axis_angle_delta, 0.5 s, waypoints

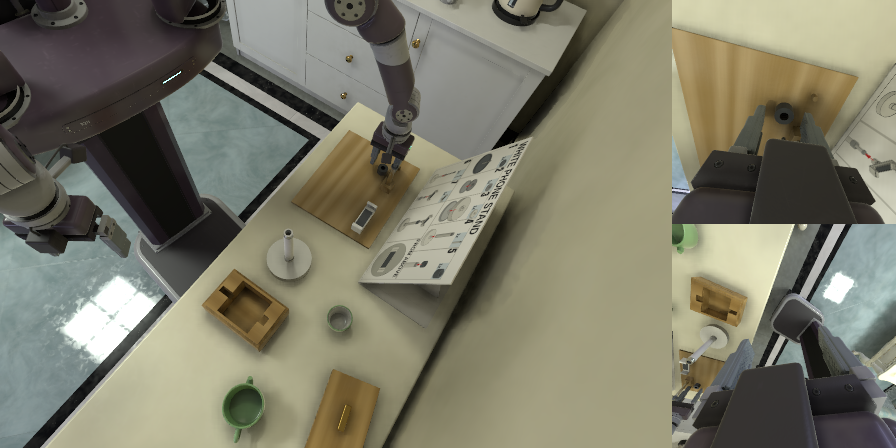R 300 -213 1094, 1 0 -100, -71 -70 -1, 94. L 435 445 843, 0 0 -100, 97 26 0, 52. Base. Camera 715 -154 1694, -25 38 -89, 72 69 9

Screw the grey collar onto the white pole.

right position: 0.0 0.0 0.0
left position: 0.2 -0.3 -0.8
base: 0.0 0.0 0.0
